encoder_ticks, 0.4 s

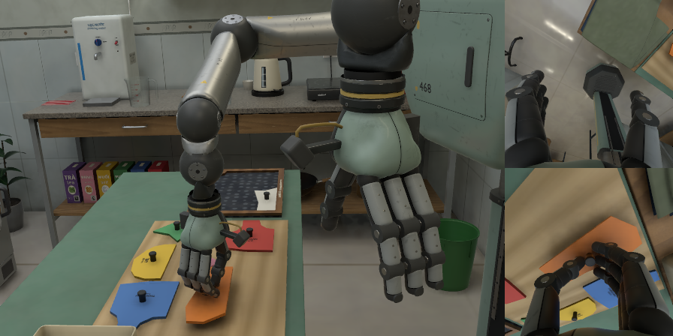R joints 92 22 -113 92 -67 1 119, 530 -110 54, 1 0 -100, 76 65 0, 12, tips 0 -14 144, 23 13 146, 0 16 147, -23 13 146. L joints 147 53 -132 126 -78 29 -108, 422 298 315, 0 0 -100, 14 -99 0, 126, tips 0 76 145, 23 -74 147, 0 -74 147, -23 -74 147. Torso joints 739. Base. Camera 650 734 570, -23 -92 -33, -97 26 -4
3095,2303,760,3098,1282,2054,3403,12,0,-14,144,23,13,146,0,16,147,-23,13,146,3723,2652,547,3480,1162,2378,815,126,0,76,145,23,-74,147,0,-74,147,-23,-74,147,739,0,0,2048

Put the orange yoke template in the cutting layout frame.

3114,2310,773,3113,1260,2067,3410,0,0,-11,143,23,13,146,0,10,145,-23,13,146,3723,2652,547,3480,1162,2378,815,126,0,76,145,23,-74,147,0,-74,147,-23,-74,147,739,0,0,2048
